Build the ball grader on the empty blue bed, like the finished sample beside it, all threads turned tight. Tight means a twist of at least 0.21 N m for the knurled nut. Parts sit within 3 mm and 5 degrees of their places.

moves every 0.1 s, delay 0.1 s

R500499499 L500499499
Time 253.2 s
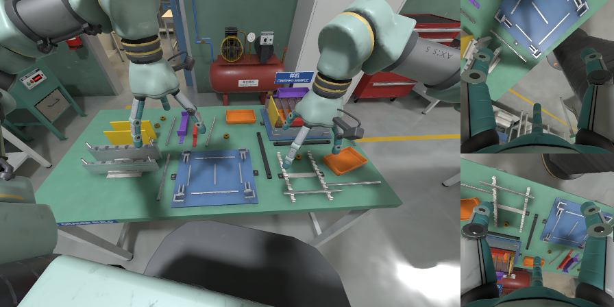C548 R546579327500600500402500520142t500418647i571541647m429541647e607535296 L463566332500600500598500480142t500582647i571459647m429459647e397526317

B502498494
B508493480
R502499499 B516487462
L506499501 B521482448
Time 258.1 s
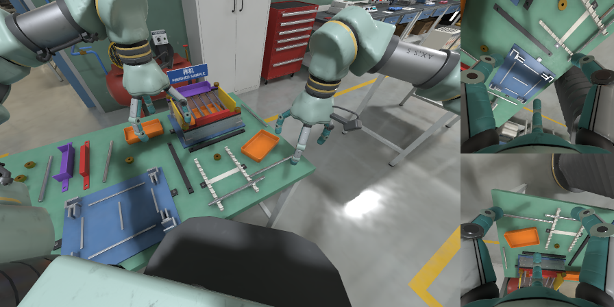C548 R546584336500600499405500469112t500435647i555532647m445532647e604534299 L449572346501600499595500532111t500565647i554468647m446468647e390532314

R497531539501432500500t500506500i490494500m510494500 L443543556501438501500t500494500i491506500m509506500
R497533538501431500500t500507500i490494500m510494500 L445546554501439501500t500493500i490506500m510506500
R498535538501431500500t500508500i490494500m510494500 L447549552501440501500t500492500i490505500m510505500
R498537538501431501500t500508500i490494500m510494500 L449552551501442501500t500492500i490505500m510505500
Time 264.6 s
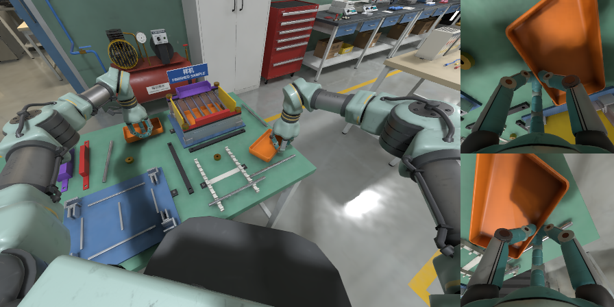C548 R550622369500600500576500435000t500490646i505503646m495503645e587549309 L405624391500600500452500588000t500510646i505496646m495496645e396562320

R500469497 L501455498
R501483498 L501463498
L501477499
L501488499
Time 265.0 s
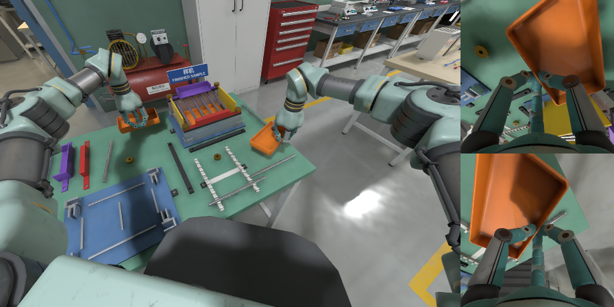C548 R550615369500600500576500436000t500490646i505503646m495503645e587544309 L405612392500600501452499588000t500510646i505496646m495496645e395555321

hold
hold
hold
B498502500
B494508500
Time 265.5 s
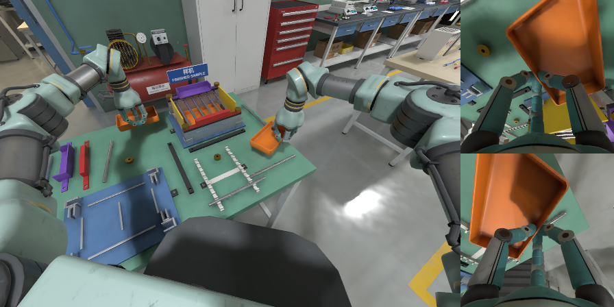C548 R550615368500600500576500436000t500490646i505503646m495503645e587544309 L405611392500600500452500588000t500510646i505496646m495496645e396554321

B487516500
B479524500
B472532501
B467539501
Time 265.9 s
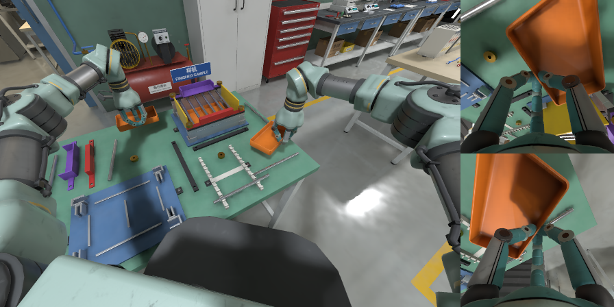C548 R549615368499600499576500436000t500490646i505503646m495503645e584544306 L404611391499600500452500588000t500510646i505496646m495496645e391554318

B463544501
B459548500
L501499499 B457551501
B456552501
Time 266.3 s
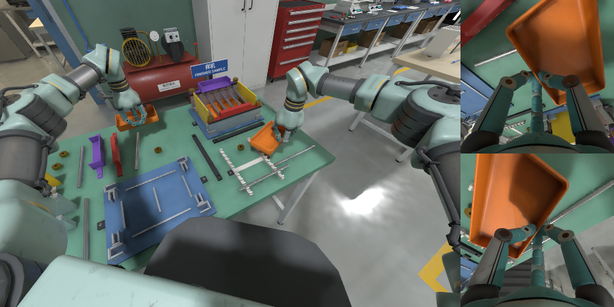C548 R550615368500600500576500436000t500490646i505503646m495503645e584544307 L404611391500600500452500588000t500510646i505496646m495496645e392554318

R500498498 B456552501
B457550500
B460547501
B464542501
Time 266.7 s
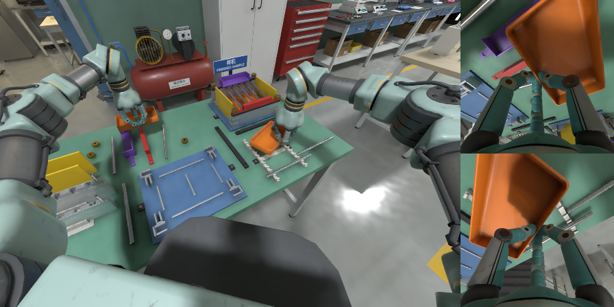C548 R550615369500600500576500436000t500490646i505503646m495503645e585544308 L405611392500600500452500588000t500510646i505496646m495496645e393554319

B469537501
B474530500
B481523500
B488514500
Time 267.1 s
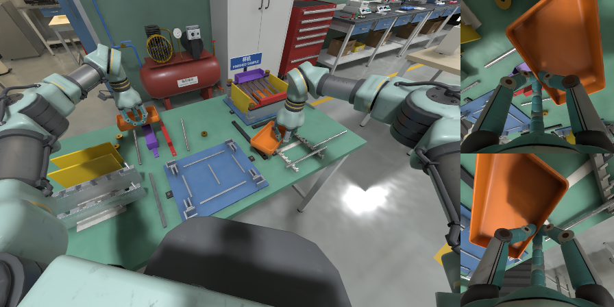C548 R551615369500600500576500436000t500490646i505503646m495503645e587544309 L406611392500600500452500588000t500510646i505496646m495496645e396554321

B495506500
hold
hold
hold
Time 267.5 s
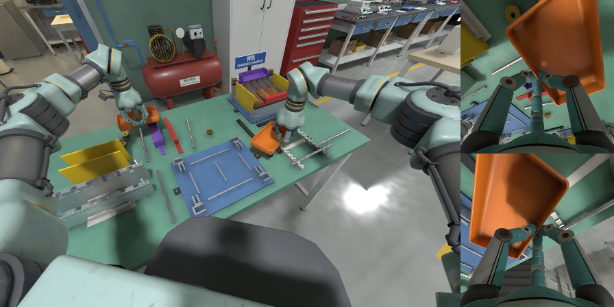C548 R551615369500600500576500436000t500490646i505503646m495503645e588544309 L406611392500600500452500588000t500510646i505496646m495496645e397554321

hold
hold
hold
hold
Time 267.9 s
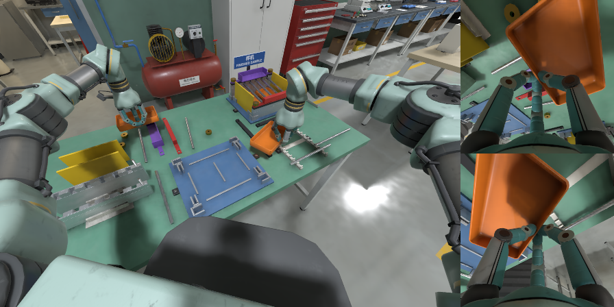C548 R550615368500600500577500436000t500490646i505503646m495503645e587544309 L405611391500600500452500588000t500510646i505496646m495496645e396554321

hold
hold
hold
hold
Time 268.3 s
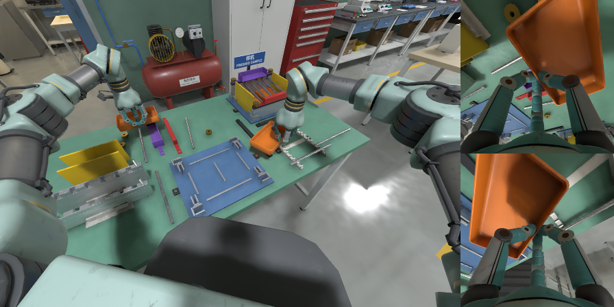C548 R550615368500600500576500436000t500490646i505503646m495503645e587544309 L405611392500600500452500588000t500510646i505496646m495496645e395554321

L510494489500507500500
L521490479500514500500
L536486465501525500500
L547485455501533499500
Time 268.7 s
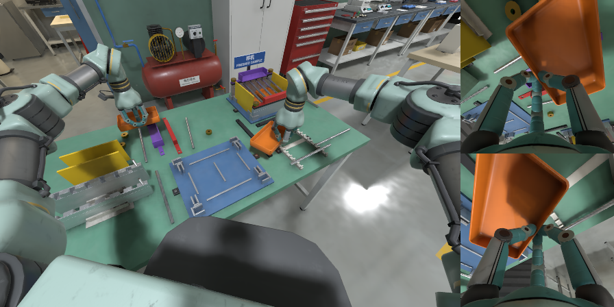C548 R550615368500600500576500436000t500490646i505503646m495503645e587544309 L409609388500600500461500592000t500510646i505496646m495496645e391554317

L555486446501539499500
L559489442501542499500
L561495440501543499500
L562500440501544499500
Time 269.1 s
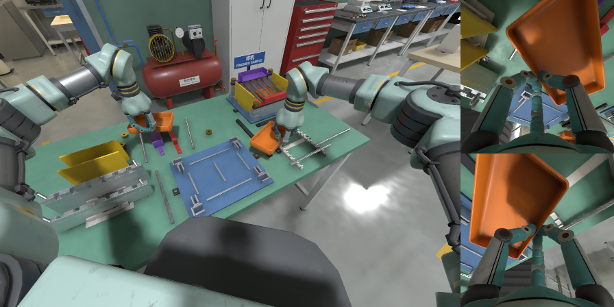C548 R550615369500600500576500436000t500490646i505503646m495503645e587544309 L426606371501600502503498600000t500510646i505496646m495496645e385553312

L561506441501544499500
L561510441501544499500
L561516442501544499500
L560520443501543499500
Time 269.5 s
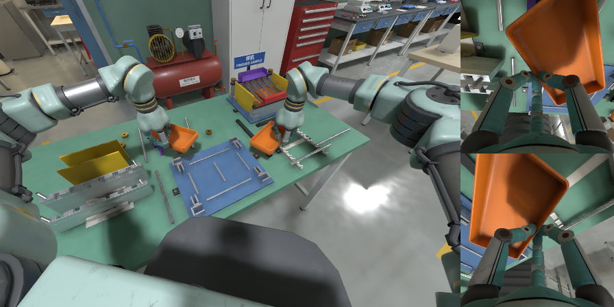C548 R550615369500600500576500436000t500490646i505503646m495503645e587544309 L446608352502600503551496586000t500510646i505496646m495496645e386555313

L556525446501540499500
L551527451501536499500
L536529465501526499500
L521527479
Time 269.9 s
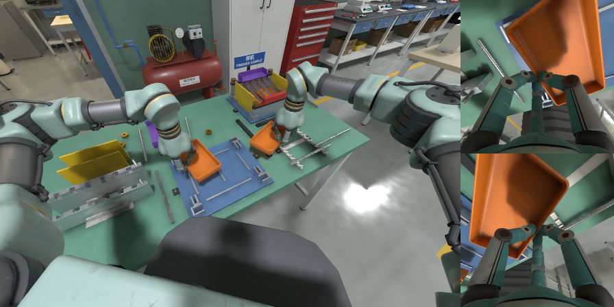C548 R550615369500600500576500436000t500490646i505503646m495503645e587544309 L464617335504600503584495555000t500510646i505496646m495496645e394560320

L508519491500506500500
hold
L501502498
L501499499500500499500
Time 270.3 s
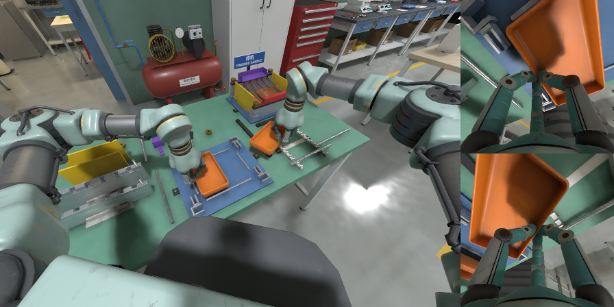C548 R550615369500600500576500436000t500490646i505503646m495503645e587544309 L468623332504600503588495547000t500510646i505496646m495496645e396563320

hold
L500498499
hold
hold
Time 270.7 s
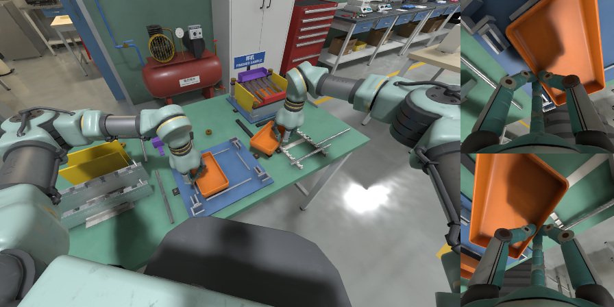C548 R550615369500600500576500436000t500490646i505503646m495503645e587544309 L468623332505600503588494547000t500510646i505496646m495496645e395563320

L499498500
L498498501500499501500
L497498502
L497500501
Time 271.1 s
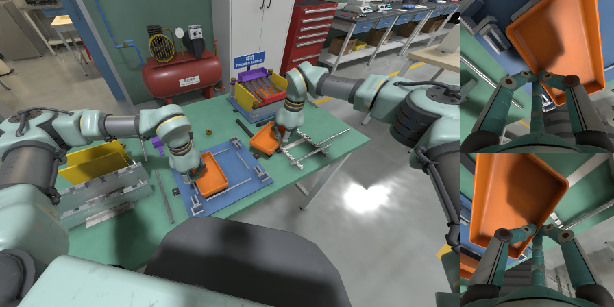C548 R550615369500600500576500436000t500490646i505503646m495503645e587544309 L467623332505600502588495547000t500510646i505496646m495496645e395563320

L498502500
L499503499
L500504499
L501505499
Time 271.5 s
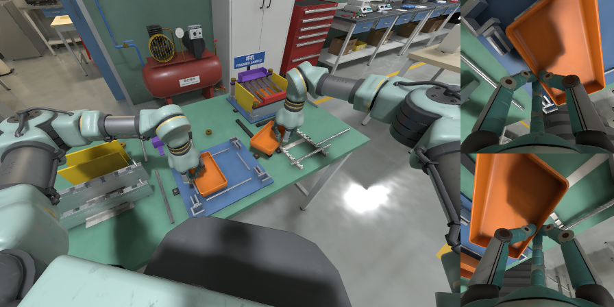C548 R550615369500600500576500436000t500490646i505503646m495503645e587544309 L466624333504600502588495548000t500510646i505496646m495496645e395563320

L501505499
L501505499
L501504499
L501505499
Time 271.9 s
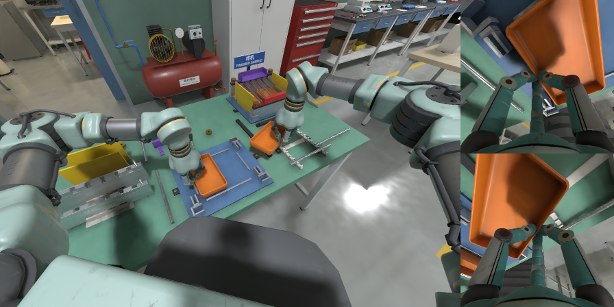C548 R550615369500600500576500436000t500490646i505503646m495503645e587544309 L466627333504600502588495548000t500510646i505496646m495496645e395565319

L501505499
L500504498
hold
L500498499
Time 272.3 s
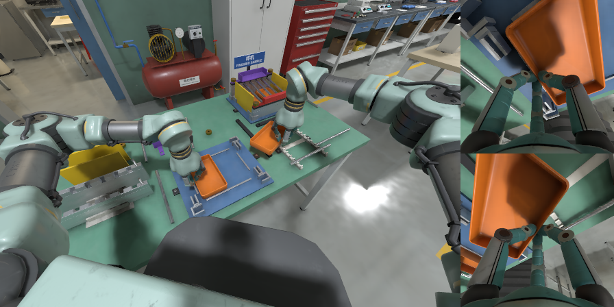C548 R550615369500600500576500436000t500490646i505503646m495503645e587544309 L466628333504600503588495548000t500510646i505496645m495496645e395566319

hold
hold
hold
hold
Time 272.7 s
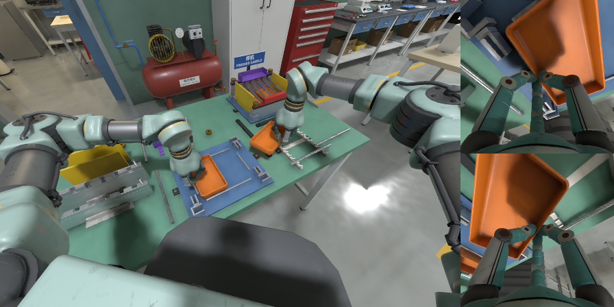C548 R550615369500600500576500436000t500490646i505503646m495503645e587544309 L466628333504600502588495548000t500510646i505496646m495496645e395566319

L501498498
L501499498t500482490i479513483m521513483
Lt500493497i491505495m509505495
Lt500501500i501500500m499500500
Lt500502500i501499500m498499500
Lt500503499i502499499m498499499
Lt500503499i503498499m497498499
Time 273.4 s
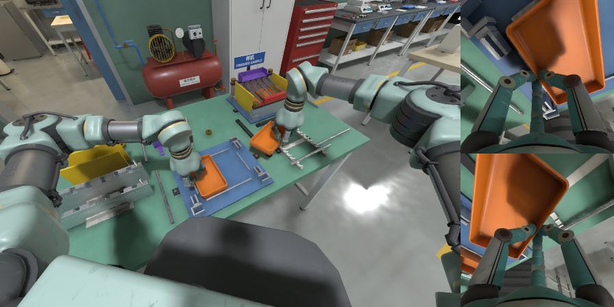C548 R550615369500600500576500436000t500490646i505503646m495503645e587544309 L466628333504600502588495548004t500513646i507495646m493495646e395566319

Lt500508500i509496500m492496500
Lm492496501
Lt500504501i507497501m493497501
hold
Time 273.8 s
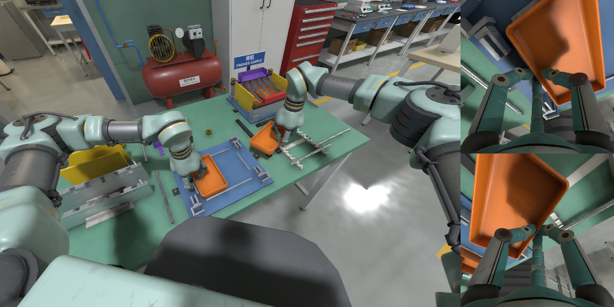C548 R550615369500600500576500436000t500490646i505503646m495503645e587544309 L466628333504600502588495548019t500520646i514492646m486491646e395566319

R500498498500499500500 L500497499
R492495495500492501500 L500486498
R481492492500482501500 L497472497500502500500t500503500i504498500m496498500
R465489487500468502500 L481460492500513501500t500508500i507496500m493496500
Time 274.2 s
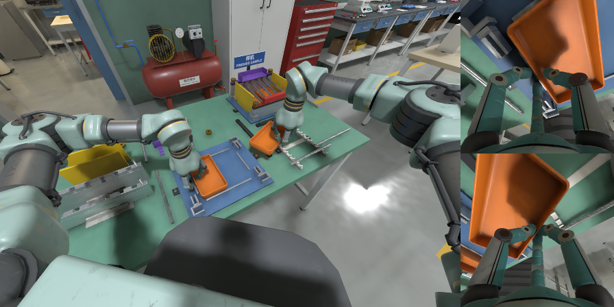C548 R549615368499600499579500439000t500490646i505503646m495503645e586544309 L466626333504600502588495548023t500520647i517491646m483490646e395565319

R452489483500456502500 L461456486501527501500
R444492480500448503500 L441458478501540502500
R440497478501445503500 L430463474501548502500
R442503479501446503500 L427467472500550502500
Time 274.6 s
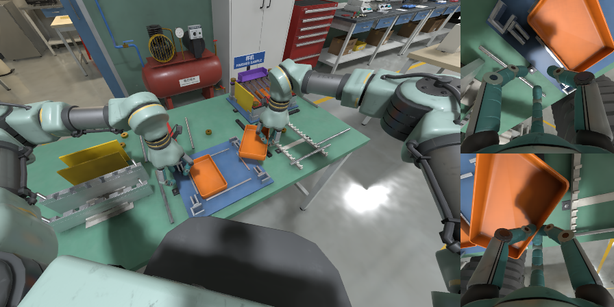C548 R531612362497600498600502492000t500490646i505503646m495503645e579541311 L450611327503600502599496511038t500528647i523487646m477487646e380553308

R446509480501449503500 L428471473500550502500
R458514484500459503500 L430481473500550502500
R472519489500472502500 L430495473500551503500
R485517493500484502500 L429508473500552503500
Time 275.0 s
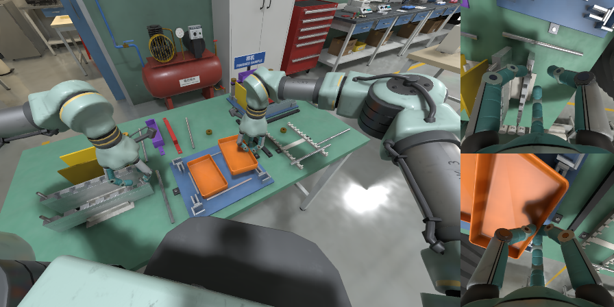C548 R515616357496600497591505541000t500490646i505503646m495503645e571543314 L426605319503600501590498456038t500528647i523487646m477487646e364550283

R494511496 L428515473500552503500
R498504498 L437518476500545502500
L453519481500534502500
L472516488500521502500
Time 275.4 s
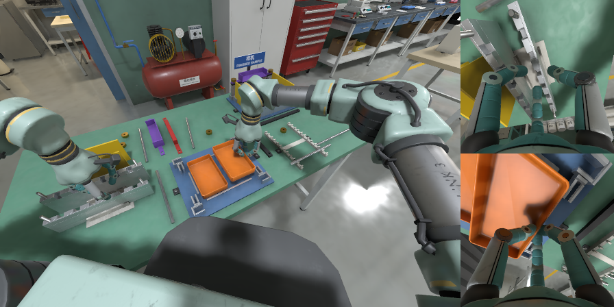C548 R514619357495600497588506547000t500490646i505503646m495503645e570545314 L404611311501600501556500417038t500528647i523487646m477487646e357553259

L487509494499511501500
hold
hold
hold
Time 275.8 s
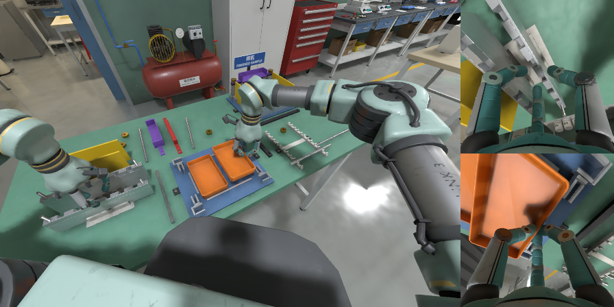C548 R513620357495600497588506547000t500490646i505503646m495503645e570545314 L401613310500600500548499412038t500528647i523487646m477487646e357553255

hold
R500498499500499500500 L500500499
R499498501 L500502500501500501500
R498499501500499500500 L500504501
R498502501 L501505500
R499504499 L501505500
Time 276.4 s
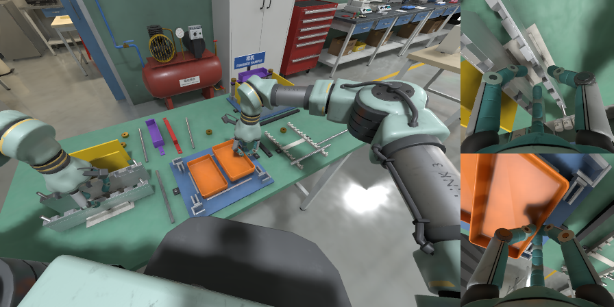C548 R513620357495600497588506548000t500490646i505503646m495503645e569545315 L400614310500600500548500412038t500528647i523487646m477487646e357553255

R500505499 L501505499
R501505499 L501505499
R501505499 L501505499
R501505499 L501506499
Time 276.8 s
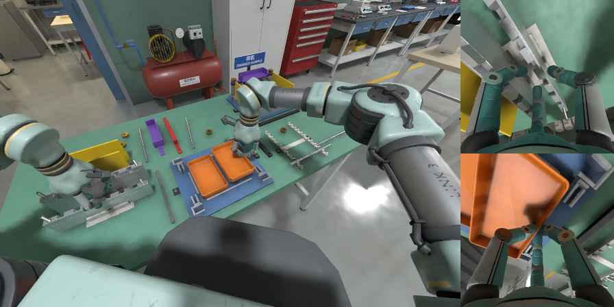C548 R513622358495600497588506548000t500490646i505503646m495503645e568547315 L401617311499600500547501412038t500528647i523487646m477487646e357554256

R501505499 L501506499
R501506499 L501506499
R501506498 L500505498
R501506498 L500505498
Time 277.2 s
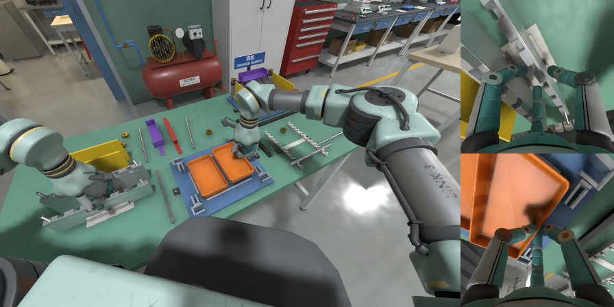C548 R513624358495600497588506548000t500490646i505503646m495503645e568549315 L401619311499600500548500412038t500528647i523487646m477487646e357554256

R501505498 L501505499
R501505499 L501505499
R501505499 L501505499
R500505499 L501505499
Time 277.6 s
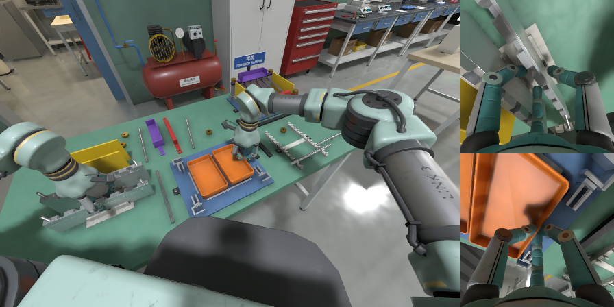C548 R513627358495600497588506548000t500490646i505503646m495503645e568550315 L401621311499600500548500412038t500528647i523487646m477487646e357554256

R500505498 L501505499
R500504498 L501505499
L501506499
hold
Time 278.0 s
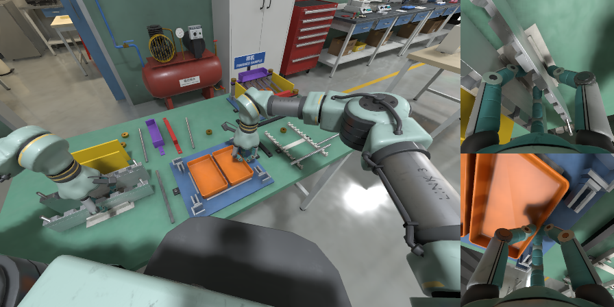C548 R513628358495600497588506548000t500490646i505503646m495503645e568551315 L401624311500600500548500412038t500528647i523487646m477487646e357554257

L500502499
L500500499
hold
hold
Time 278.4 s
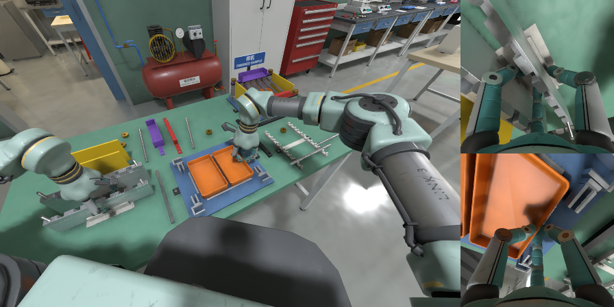C548 R513628358495600497588506548000t500490646i505503646m495503645e568551315 L401625311499600500548500412038t500528647i523487646m477487646e357554257

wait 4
L500499500
hold
hold
L501498499
hold
hold
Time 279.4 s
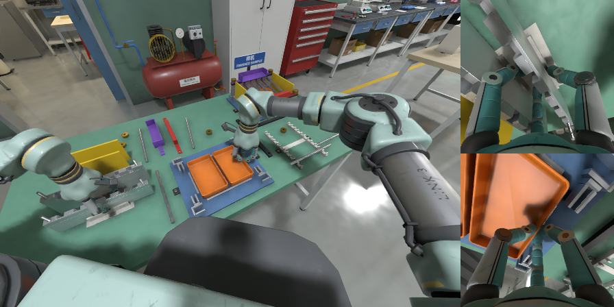C548 R513628358495600497588506548000t500490646i505503646m495503645e568551315 L400625311500600500548500412038t500528647i523487646m477487646e357554257

hold
Rt500517490i480488484m520488484 Lt500496500i497502500m503502500
Rt500506498i493496496m507496496 Lt500488500i490505500m510505500
Rt500499500i501500500m499500500 Lt500488500i490505500m510505500
Rt500498500i502501500m498501500 Lt500498499i497501499m503501499
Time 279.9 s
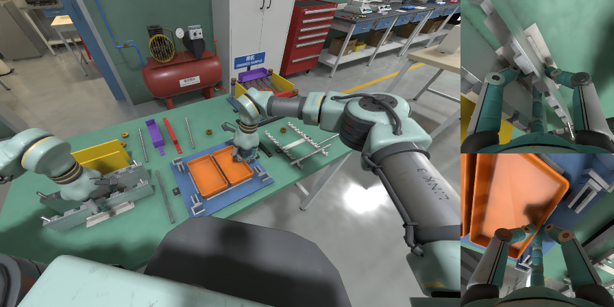C548 R513628358495600497588506548001t500489646i506504646m494504646e568551315 L400625311500600500548500412023t500520647i517490647m483490647e357554257

R501501499t500497500i502501500m498501500 Lt500494496i492505495m508505495
Rt500496499i503502499m497502499 Lt500485491i483511488m517511488
Rt500491500i509505500m492504500 Lt500478487i477514483m523514483
Rt500493500m492504500 L501498499i483512488m517512488
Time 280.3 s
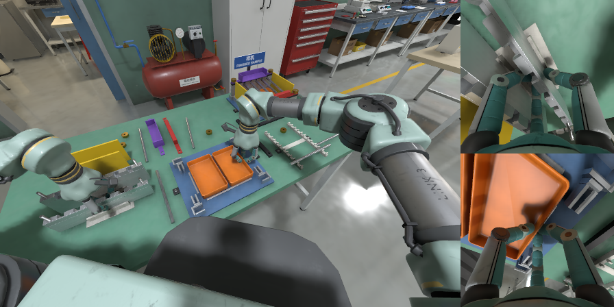C548 R513629358495600497588506548010t500484646i510507645m490506645e568552315 L400625311500600500548500412010t500519645i506493641m494493641e357554257

Rt500497501m493503501 Lt500476487i488513491m512513491
Ri503501501
R501496498 L501495499i489514491m511514491
R501484499 L501483499
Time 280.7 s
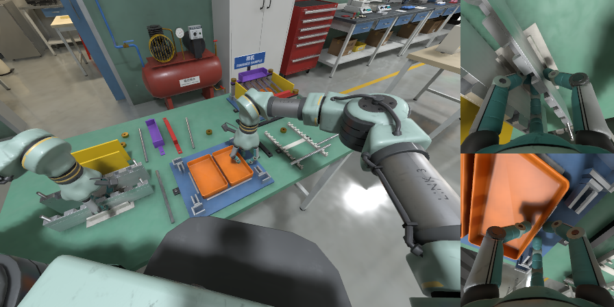C548 R513629358495600497588506548022t500480647i516510647m484509646e568552315 L401625311499600500548500412009t500519645i506492641m494492641e357554257

R505470499 L505469500i490515490m511515490e501502500
R522457503 L520458505
R543452507 L538456511i490515490m510515490
R564457512 L556461516
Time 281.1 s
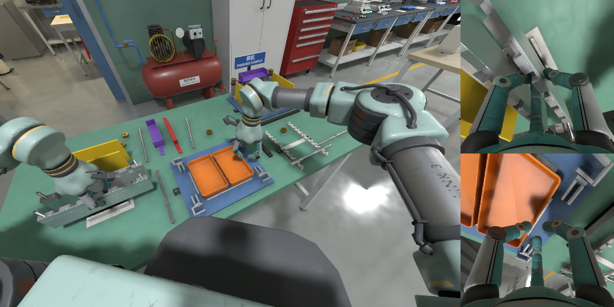C548 R519617359495600497588506548022t500481647i517510647m484509646e573544314 L406615312500600501548501412009t500519646i506493642m494493642e358554261

R576466515 L567466518
R582479517 L572472518i491516491m509516491
R579489515 L575477516
R564499511 L576483514e545486581
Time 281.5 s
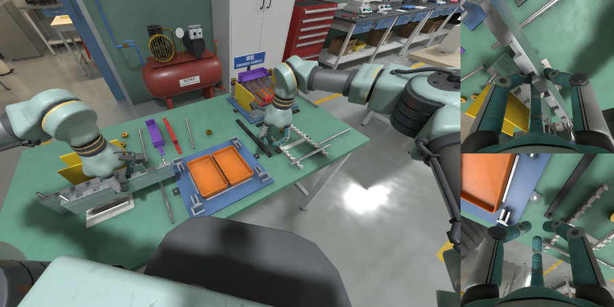C548 R540609364495600497588506548022t500481647i517510647m484509646e583538310 L425606318499600500547501412009t500519646i506493642m494493642e363551280

R545506507 L577487511i492516491m508516491e553487578
R525507503 L578491509e560492574
L578495507500500499500e566496568
L579499505t500475486i493516492m507516492e571500562
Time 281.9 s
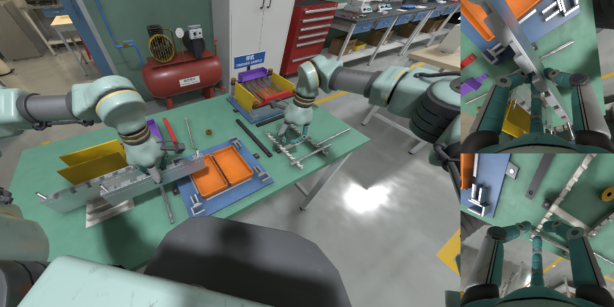C548 R555611366495600497588506548022t500481647i517510647m484509646e591539307 L453603322499600500548501412009t500520646i506494642m494494642e385546312

L579502503e575504555
L579506500e579508548
L579509498i494516492m506516492e579509540
L577513496
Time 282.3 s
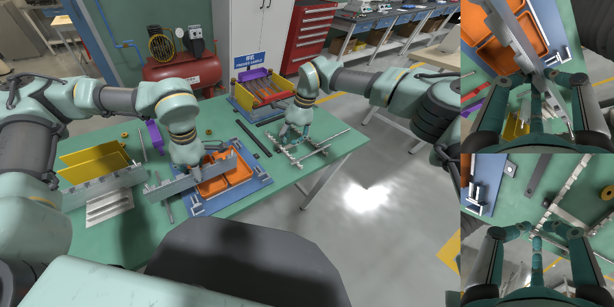C548 R555611366495600497588506548022t500481647i517510647m484509646e591539306 L479606323499600500548501412009t500520646i506494642m494494642e410548329

L572517495
L557518495t500474485i495517492m505517492
L538519495
L519514496i496517493m504517493
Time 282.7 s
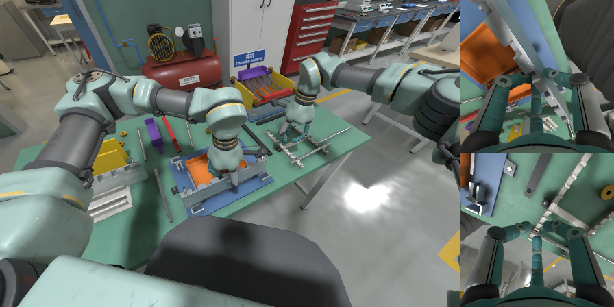C548 R554609366495600497588506548022t500481647i517510647m484509646e590538306 L498610322499600500548501412009t500520646i506494642m494494642e428549335

hold
hold
Li497517493m503517493
hold
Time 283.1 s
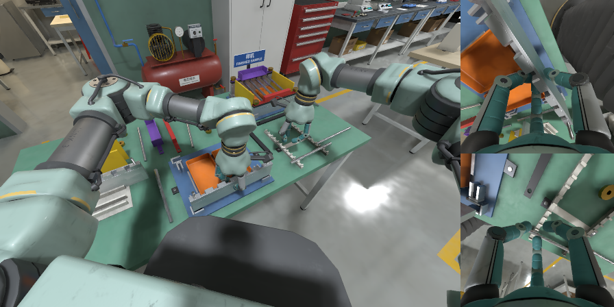C548 R555609366495600497588506548022t500481647i517510647m484509646e591538306 L501613322500600500548501412009t500520646i507494642m493494642e433552336

L500497499
hold
hold
L499497499
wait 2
L499497499
L498497500
L498498501
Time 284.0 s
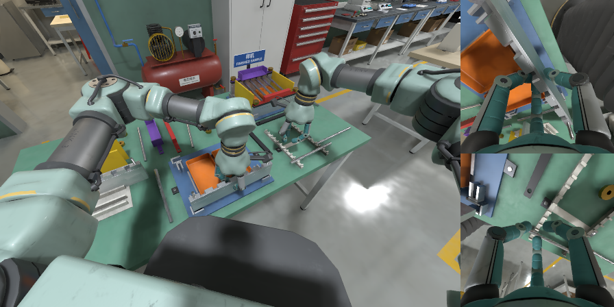C548 R555609366495600497588506548022t500481647i517510647m484509646e591538306 L501613322500600500548500412009t500520646i507494642m493494642e433552336

L499500501t500477487i484511486m516511486
L499503500
L500504499
L500504499t500477488i486512488m514512488
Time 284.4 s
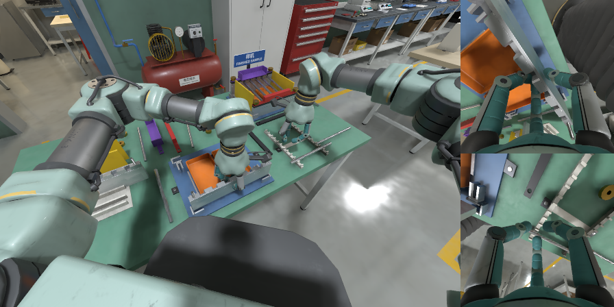C548 R555609366495600497588506548022t500481647i517510647m484509646e591538306 L501614323500600500547500412009t500519646i506493642m494493642e432553336

L500504499
L500504499
L500504499
L500505499
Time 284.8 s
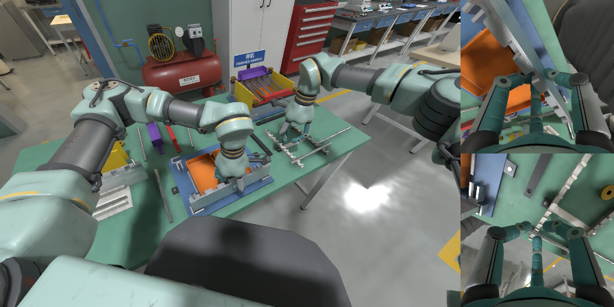C548 R554609366495600497588506548022t500481647i517510647m484509646e591538306 L501617323500600500547500412009t500519646i506493642m494493642e432555336

L499505499
L499505499
L499504499
L499505499
